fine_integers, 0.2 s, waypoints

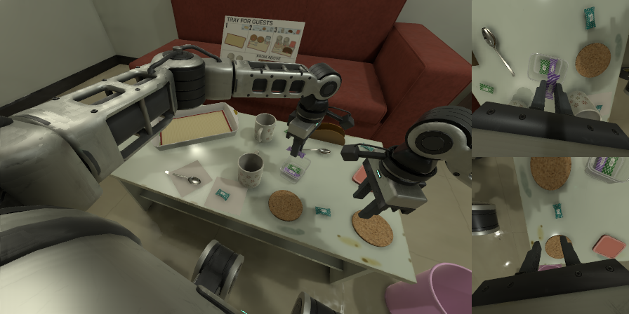R 415 -122 127, 0 0 -100, 95 30 0, 38. L 529 56 111, -1 0 -100, -97 22 1, 17. Base. Head 28 48. Camera 110 37 501, 59 32 -74, 47 -88 0
41535,-12249,12678,-18553,-25314,14,3817,52867,5557,11110,19552,-24516,-76,1701,0,0,0,4923,8387

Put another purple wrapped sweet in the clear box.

41542,-12238,12760,-18554,-25315,1,3817,53559,4276,8598,19560,-24620,68,1130,-10,-4,1,4902,8385
